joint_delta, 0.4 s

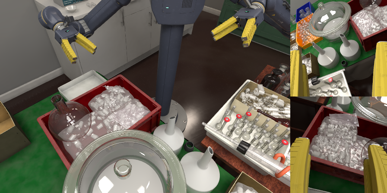R joints -17 45 48 120 -108 101 -77, 395 -480 350, 59 64 -49, 76 -64 7, 91. L joints 55 51 -40 141 -136 72 -12, 500 108 475, 53 -73 -44, -85 -44 -29, 110. Camera 1122 -254 833, -68 5 -73, 6 100 1

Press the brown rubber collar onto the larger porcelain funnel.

R469518481366483471422490
